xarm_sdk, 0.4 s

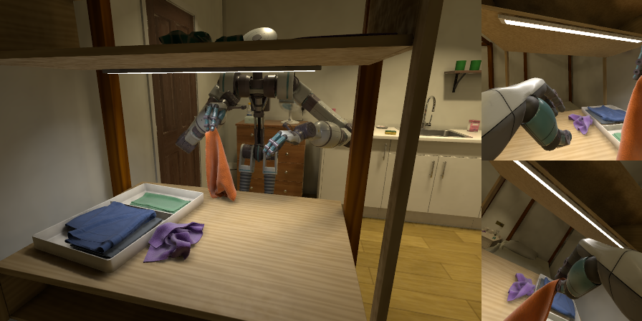R 658 -89 1187, 58 -9 -81, 80 -15 58, 0, tips 20 46 154, 31 62 155, 6 61 155. L 663 183 1084, 43 -62 -66, -85 -3 -52, 45, tips 22 -25 153, 30 -90 154, 5 -90 154. Base. Camera 1846 365 1383, -93 -25 -27, -26 97 0
right.set_servo_cartesian([658.3, -89.3, 1186.8, 144.2, -0.8, 79.7])
right.set_gripper_position(0)
right.move_thumb(20.2, 45.8, 153.8)
right.move_index(30.8, 62.3, 154.9)
right.move_middle(5.8, 60.9, 154.7)
left.set_servo_cartesian([663.3, 182.6, 1084.4, -141.7, -32.4, -111.1])
left.set_gripper_position(319)
left.move_thumb(21.6, -25.2, 152.8)
left.move_index(29.7, -90.2, 154.2)
left.move_middle(5.3, -90.3, 154.1)
base.move(0.0, 0.0, 0.0)

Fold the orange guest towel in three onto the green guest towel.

right.set_servo_cartesian([668.6, -75.7, 1216.1, 142.1, -1.0, 84.8])
right.set_gripper_position(2)
right.move_thumb(24.9, 81.2, 138.6)
right.move_index(28.0, 38.7, 143.5)
right.move_middle(6.9, 49.9, 148.4)
left.set_servo_cartesian([665.9, 185.0, 1089.2, -148.6, -43.0, -97.7])
left.move_thumb(21.6, -25.4, 153.4)
left.move_index(29.7, -89.9, 154.3)
left.move_middle(5.3, -90.9, 154.2)
base.move(0.0, -0.1, 0.0)
